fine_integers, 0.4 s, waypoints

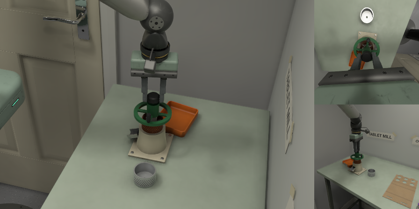R 575 81 174, 0 0 -100, -98 -21 0, 31. Camera 770 -739 806, -17 77 -62, 97 25 4
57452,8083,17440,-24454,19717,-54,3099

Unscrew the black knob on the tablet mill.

57429,8168,17381,-30572,7155,-52,0
